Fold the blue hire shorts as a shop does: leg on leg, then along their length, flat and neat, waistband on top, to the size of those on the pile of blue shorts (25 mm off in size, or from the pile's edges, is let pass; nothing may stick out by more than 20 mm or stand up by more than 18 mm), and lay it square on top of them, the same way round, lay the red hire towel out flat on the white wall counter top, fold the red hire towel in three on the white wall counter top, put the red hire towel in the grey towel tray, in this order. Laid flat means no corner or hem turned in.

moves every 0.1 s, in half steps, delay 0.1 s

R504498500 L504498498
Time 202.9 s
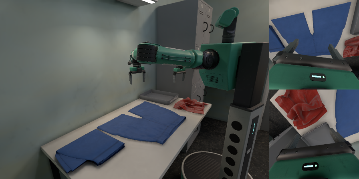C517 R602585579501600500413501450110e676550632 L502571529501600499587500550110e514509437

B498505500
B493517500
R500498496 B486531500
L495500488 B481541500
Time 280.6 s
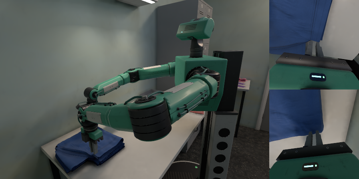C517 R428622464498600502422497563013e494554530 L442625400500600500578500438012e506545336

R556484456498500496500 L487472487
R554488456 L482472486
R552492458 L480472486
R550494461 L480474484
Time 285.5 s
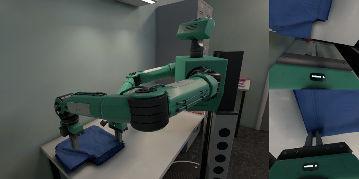C517 R470634432499600500422499563013e496561521 L426608387500600500578500438012e505539338

R502488504 L488502517
R502476504 L482504524
R500466504 L481502528
R500466502 L477504532
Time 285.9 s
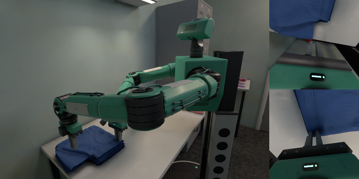C517 R470631433500600500422500563013e495560521 L424609390500600500578500438012e502540341

R500470502 L475506535500500502500
R494476505 L471508535
R487480511 L470508537502500502500
R476484519 L470508539e470504545
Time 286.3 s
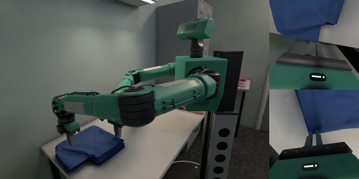C517 R469625433500600500422500563013e495556522 L418611396500600500578500438012e496541348

R466486526 L470506539
R457486533 L468506541
R450486539 L468510541500500502500
R442486544 L468510539
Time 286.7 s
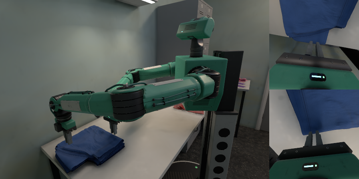C517 R460622439500600500422500563013e494554525 L409614406499600501578501438012e489543360

R438488547 L468508537
R436490547 L470506539500500502500
R435490549 L474506537
R435490549 L475506535
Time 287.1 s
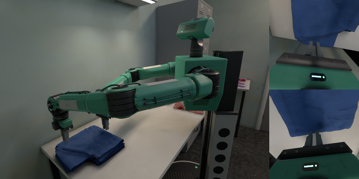C517 R448620447500600500422500563013e494553527 L403616413499600501578502437012e485545368

R438492547 L475506531500500502500
R444494542 L479504528
R450494539 L482504524
R457496535 L486502522
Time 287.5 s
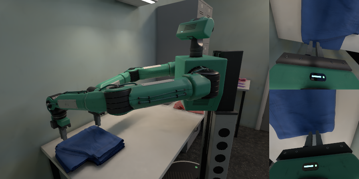C517 R433619456500600500422500563013e494553527 L397618419498600502578502437012e481547378

R465496528 L490502517500500502500
R482498516
hold
hold
